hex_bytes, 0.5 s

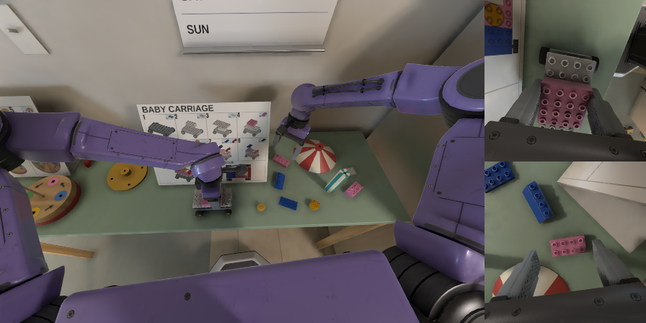R 164 538 409, -13 97 -19, -82 0 57, 75. L -86 545 231, 0 100 0, 5 0 -100, 63. Base. Camera 620, 0 83 56, 100 0 0

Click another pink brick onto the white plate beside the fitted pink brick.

80080080080080080034F7F280B79B80181D800728800800800
